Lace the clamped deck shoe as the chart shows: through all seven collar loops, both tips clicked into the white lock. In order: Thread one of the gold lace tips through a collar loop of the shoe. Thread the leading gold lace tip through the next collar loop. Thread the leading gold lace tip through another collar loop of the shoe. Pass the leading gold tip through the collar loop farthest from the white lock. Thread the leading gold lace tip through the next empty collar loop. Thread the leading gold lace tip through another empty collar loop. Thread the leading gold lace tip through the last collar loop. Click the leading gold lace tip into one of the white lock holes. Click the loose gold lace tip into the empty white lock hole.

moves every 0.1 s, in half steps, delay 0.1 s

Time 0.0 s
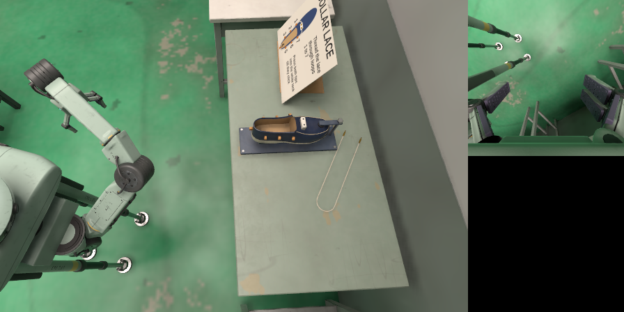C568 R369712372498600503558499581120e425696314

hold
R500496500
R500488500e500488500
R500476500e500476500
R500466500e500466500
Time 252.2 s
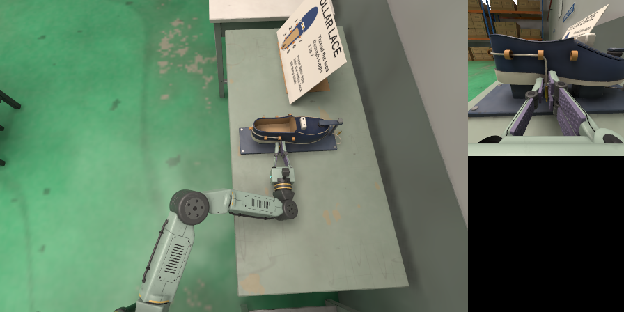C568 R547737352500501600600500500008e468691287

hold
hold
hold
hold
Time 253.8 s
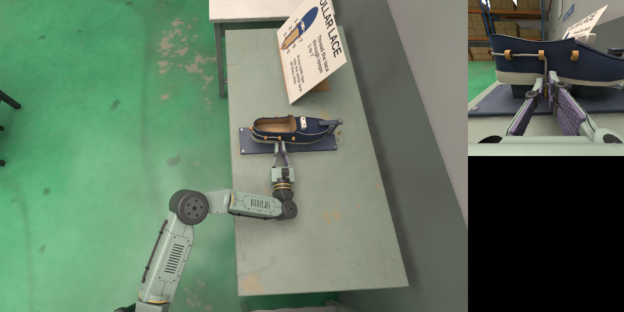C568 R546737352500501600600500500008e468691287

hold
hold
hold
hold
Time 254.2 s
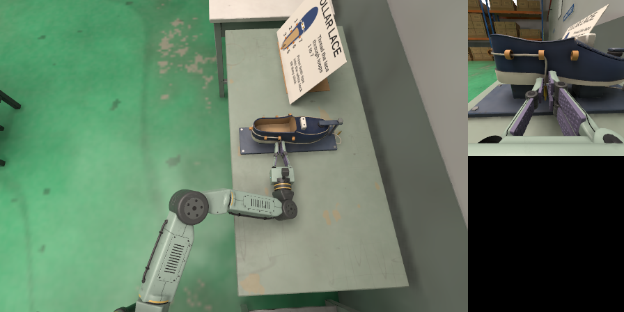C568 R546737352500501600600500500008e468691287

hold
R497500503
R495500504
hold
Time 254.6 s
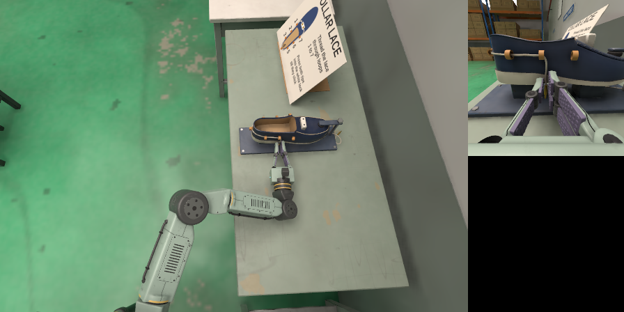C568 R546737352500501600600500500008e468691287

hold
hold
hold
hold
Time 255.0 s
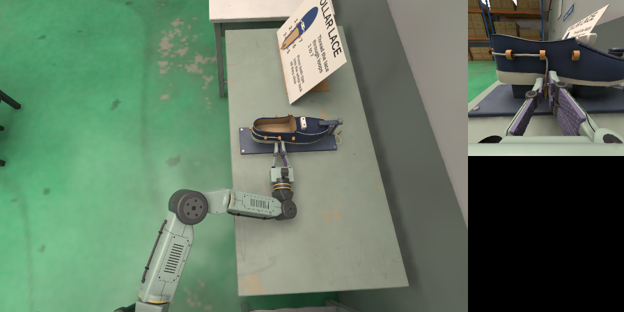C568 R546737352500501600600500500008e468691287

R497500505500498500492
hold
hold
hold
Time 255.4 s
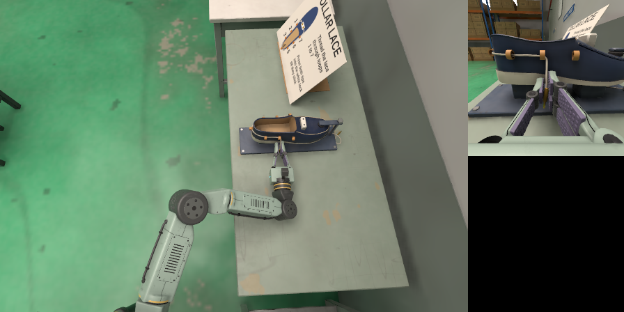C568 R546737352500501600600500500004e468691287

hold
R499500502
hold
hold
R490500501
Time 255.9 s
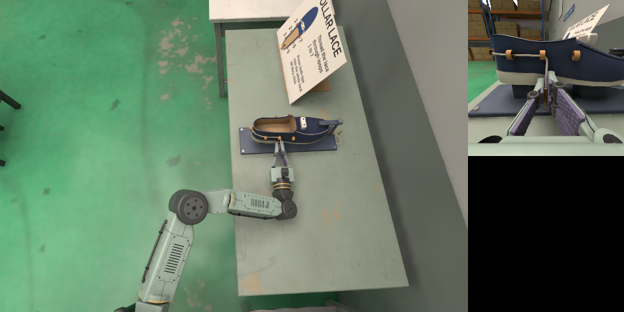C568 R546737352500501600600500500003e468691287

R484500500
R484498500
R487498499
R492498500
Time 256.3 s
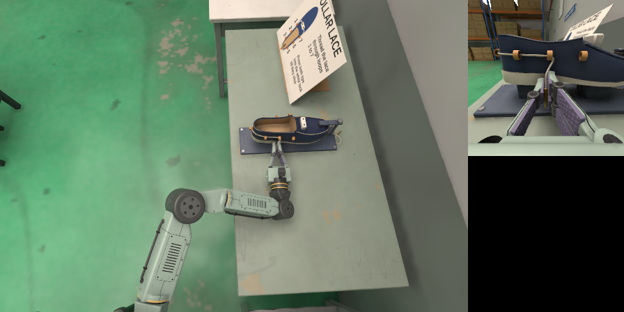C568 R542737352500501600600500500003e465690288

R498500499500500500510
R500500500500500500506e503490497
Re506496498
hold
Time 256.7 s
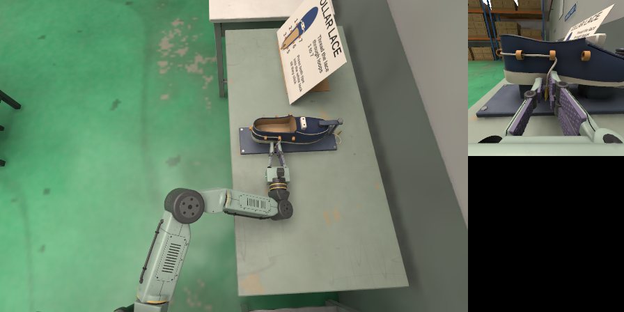C568 R542737352500500600600500500012e465689288

hold
R502502499
R504502501
R506500500
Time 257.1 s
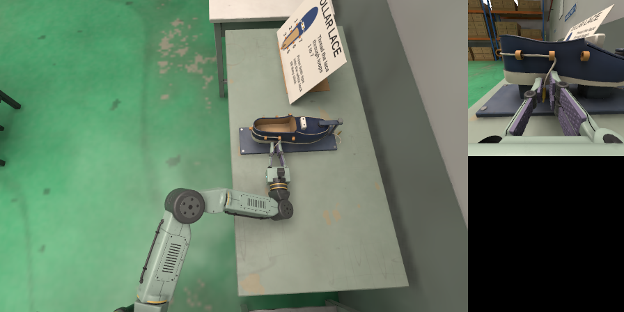C568 R542737352499501600600500501011e466690288

R509500502
R509502502
R509502502
R509502502
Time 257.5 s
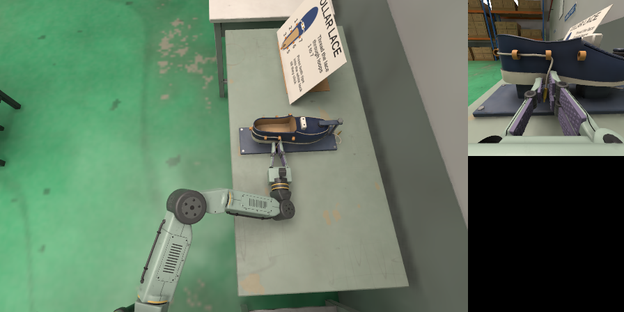C568 R544737352499501600600500501011e467690287

R507502504
R507502504
hold
R505502505
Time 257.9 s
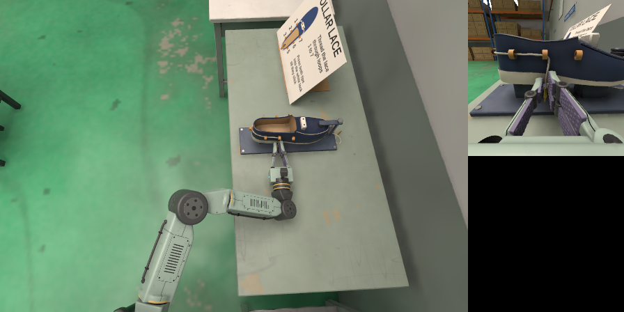C568 R545737352499500600600500501011e468691287

R505502505
R505502503
hold
hold
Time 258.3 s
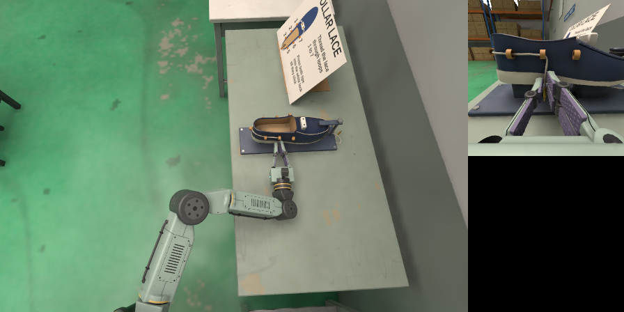C568 R546738352499500600600500501010e469691287

hold
hold
hold
hold
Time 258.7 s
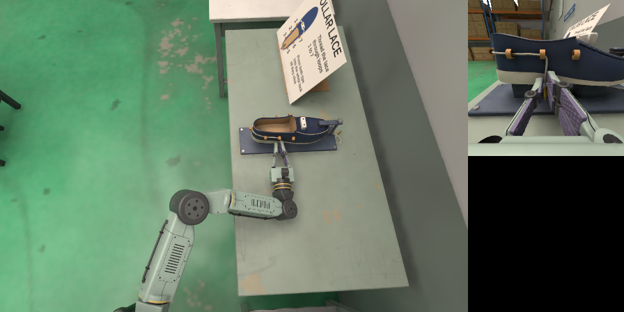C568 R546738352499500600600500501010e469691287

hold
hold
R501500504
hold
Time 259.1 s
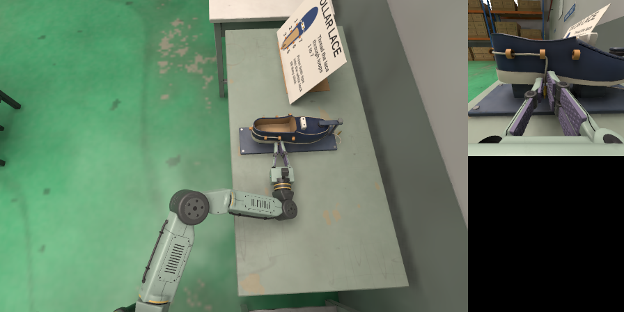C568 R546738352499501600600500501010e469691287

hold
hold
hold
hold
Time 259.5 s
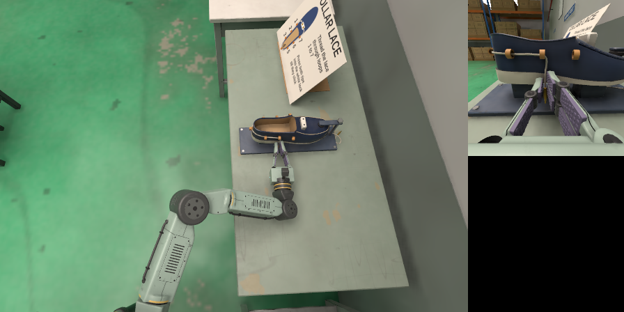C568 R546738352499501600600500501010e469691287

hold
hold
hold
hold
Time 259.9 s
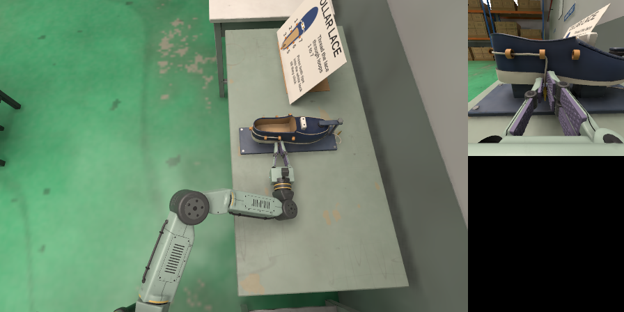C568 R546738352499501600600500501010e469691287

hold
hold
hold
hold
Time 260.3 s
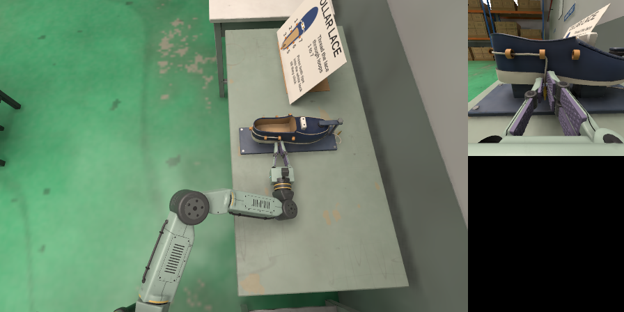C568 R546738352499501600600500501010e469691287

hold
hold
hold
hold
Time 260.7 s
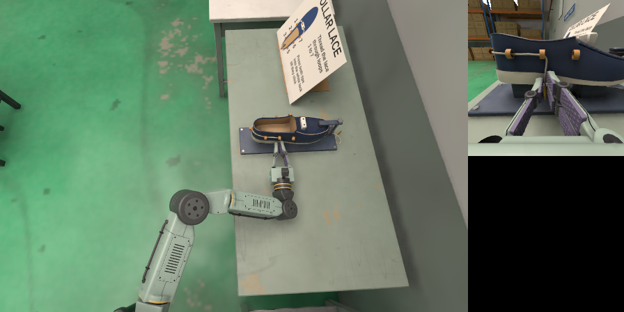C568 R546738352499501600600500501010e469691287

hold
hold
hold
R499504504
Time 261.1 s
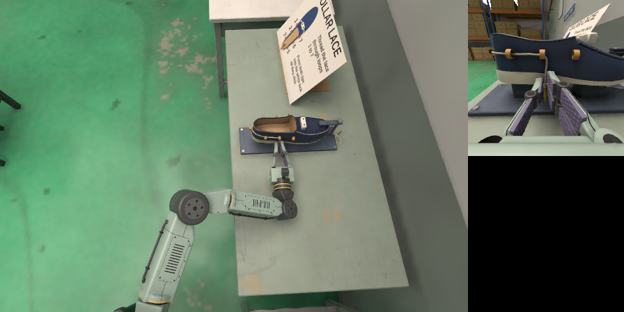C568 R546738352499501600600500501010e469691287

R499506504
R499508504
hold
hold
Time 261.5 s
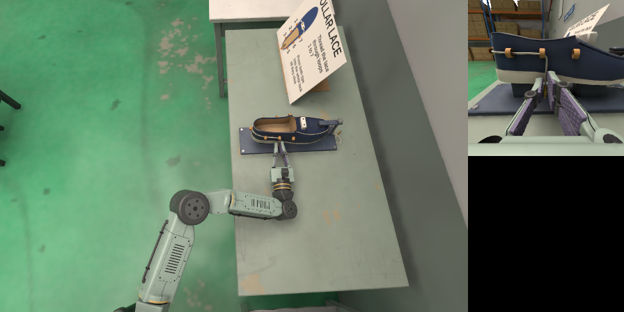C568 R546738352500500600600500500011e469692287

hold
hold
hold
hold
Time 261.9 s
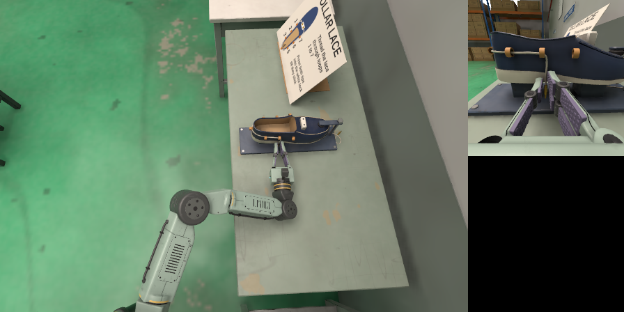C568 R546738352500500600600500500011e469692287

hold
hold
hold
hold
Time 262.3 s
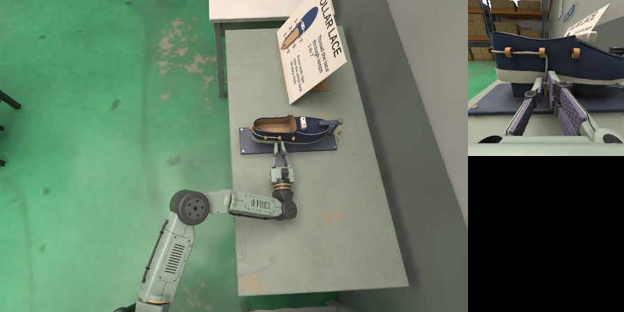C568 R546738352500500600600500500011e469692287

hold
R499502504
R499502504498500501497
hold
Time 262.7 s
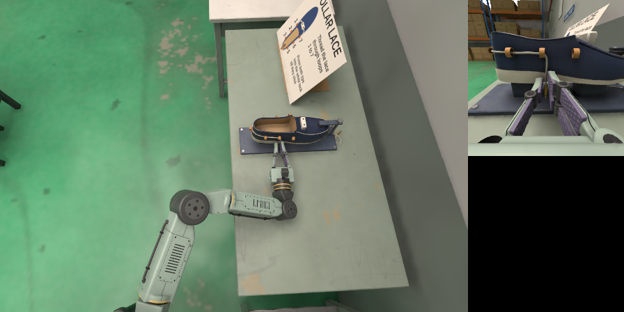C568 R546738352500501600600500500009e469691287

hold
R499502504500500500492
hold
hold
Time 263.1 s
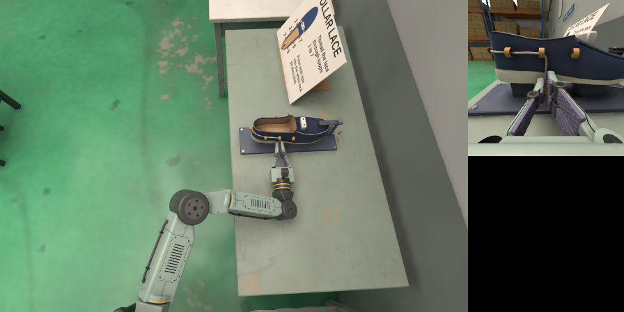C568 R546738352500500600600500500003e469691287

hold
hold
hold
R499498490
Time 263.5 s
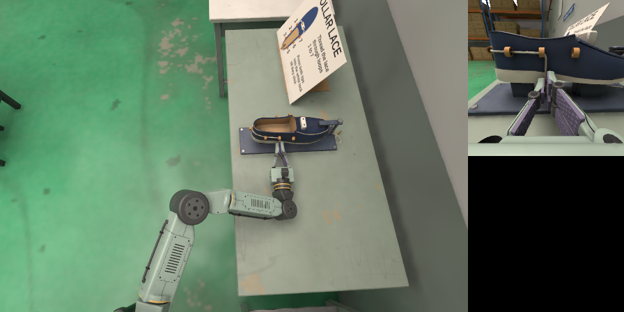C568 R546738352500501600600500500002e469691287

R501496475499500498500
R503490472498502486500
R503486481496504472500
R503486487494504464500
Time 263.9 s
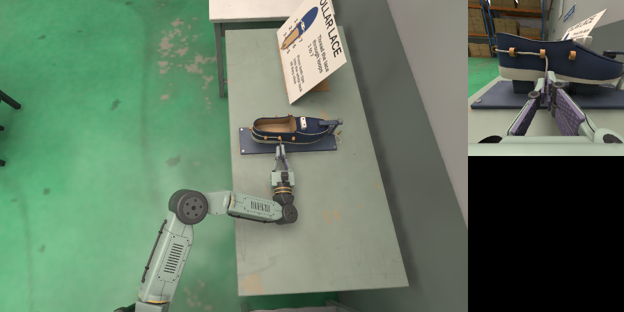C568 R547736348502502600599489498002e466691288

R502490491494504462500e477502506
R501490496494506462500e477502506
R503488497494506464500
R504488499494506462500
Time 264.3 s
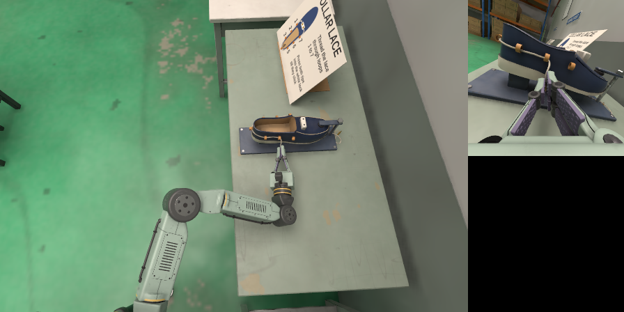C568 R547734346507506600592462496002e461692289

R506490498494506462500
R506490498494506464500
R506492498494506464500
R506492498494506464500
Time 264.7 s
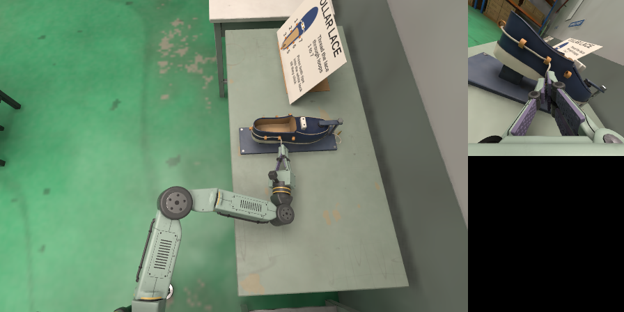C568 R548732346513508599578438495002e456695290

R506492498494504464500
R506492498494504464500
R506492498494506464500e480516503
R508492500494506464500e482518503
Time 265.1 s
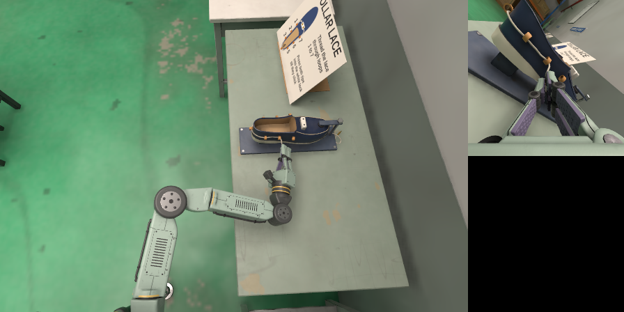C568 R550730345519508598556417496002e452699291

R510490499494506462500e484518502
R512492499494506464500e488526503
R512492499494506464500e490528501
R515494500494506464500e492528500
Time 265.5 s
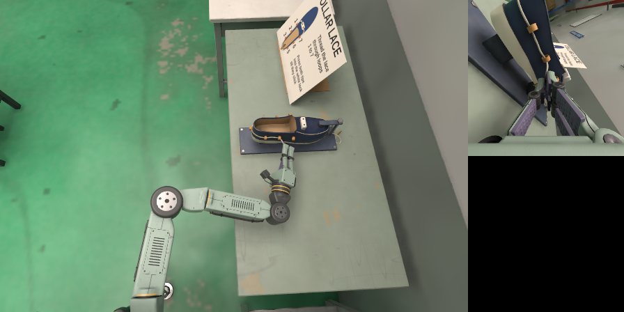C568 R552728345525506597531405498002e449705292

R516492500496506464500
R525492499496504470500
R531492500496504478500
R537492498498502486500
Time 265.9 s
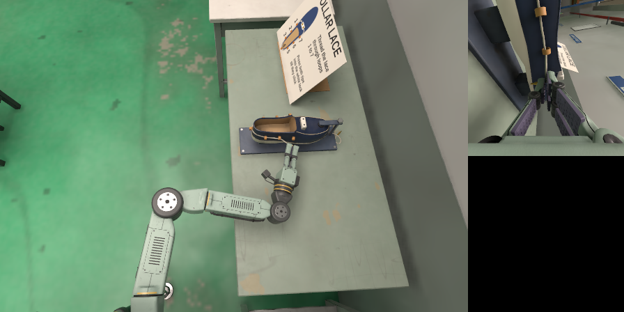C568 R558726345529504596511401501002e450710291

R533494499500502492500
R524496497
R510498499500500500500
R494498500501498502500
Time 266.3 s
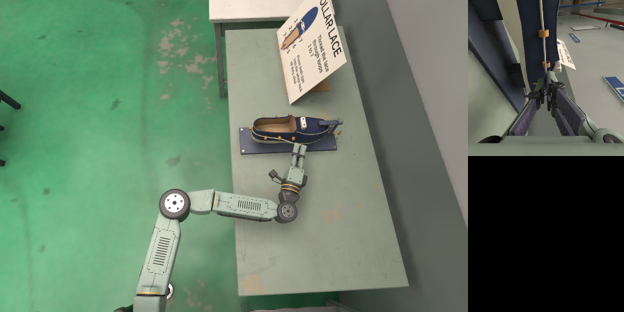C568 R562725345530503596508400501002e455711291

R481496499501496504500
R465494501502492506500
R453492503505488509500e480486503
R448490508505488509500e478478504
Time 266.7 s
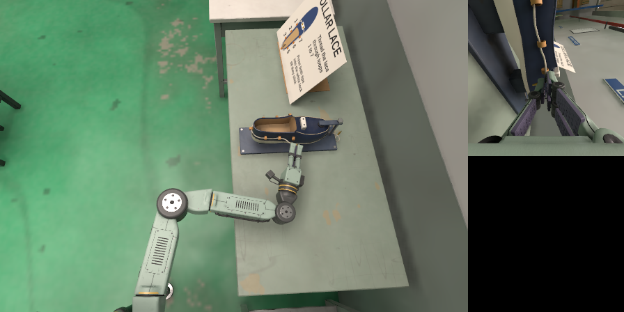C568 R554724345523502597514401499002e451709291

R451488511505488509500e476484503
R462492513502490508500e486490502
R475496507501494504500
R487500504501496502500
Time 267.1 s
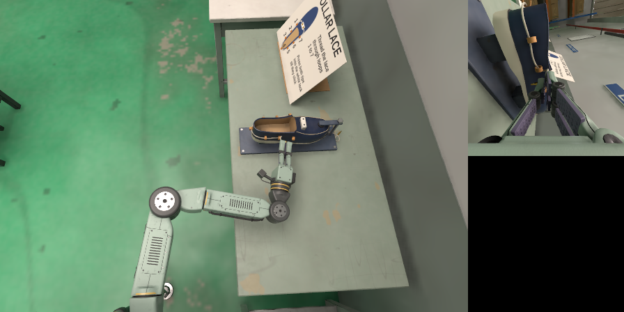C568 R547723347518502598518402498002e447707292

hold
hold
hold
hold
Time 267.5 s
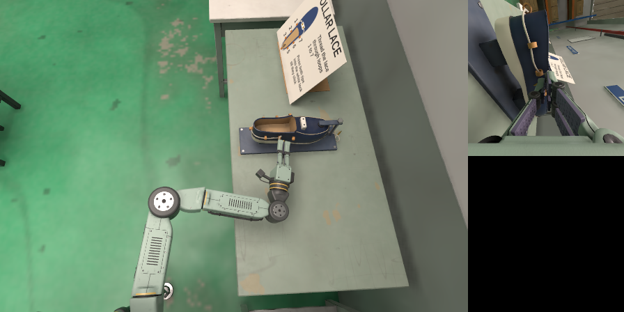C568 R547722347517502599518402498002e447707292

hold
hold
hold
hold
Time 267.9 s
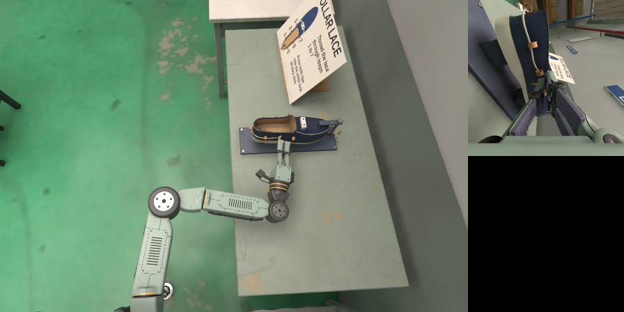C568 R547722347517501599518402498002e447707292

hold
hold
R499502498502498516500
R501506496503496532500
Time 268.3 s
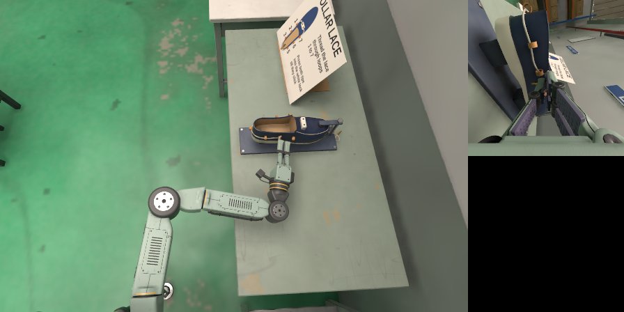C568 R547722347517502599522403498002e447706292

R503508495504496538500
R503508497504496536500
R503508497502496537500
R501508498502496539500
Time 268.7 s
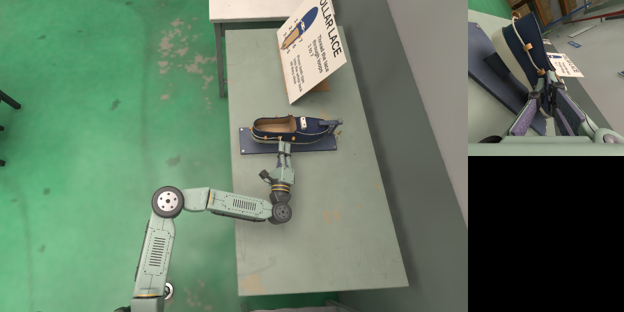C568 R547724346513503599549413496002e452701291

R499510498504496538500
R500510500504496536500e522476496
R500510500502496537500e519472495
R500510500502496539500
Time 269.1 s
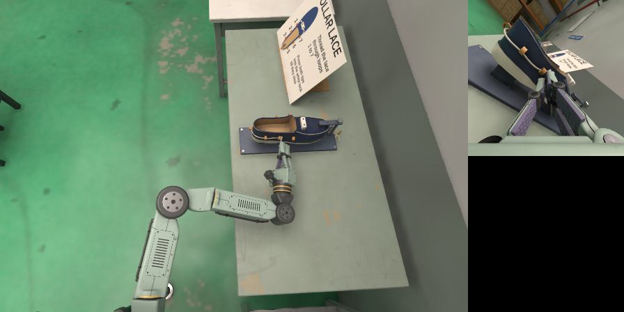C568 R547726346509504600571430496002e456695290

R500512500504496536500
R501510502504496536500
R501512502502496537500
R501512502502496537500
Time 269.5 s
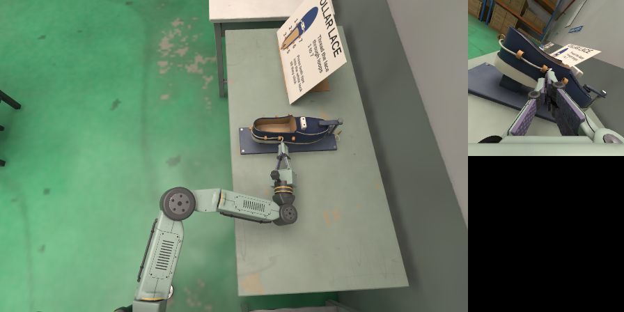C568 R547729346505503600588453497002e460693289

R501512502502498539500
R499510502504498536500
R499510504504496536500
R498510507504496536500
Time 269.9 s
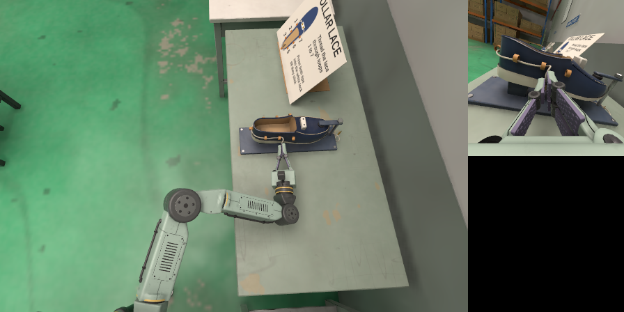C568 R547731347502502600598480498002e465690288

R497512511503496534500
R494514516502498531500e515488494
R496510514500498516500e510496497
R498504507e504498499
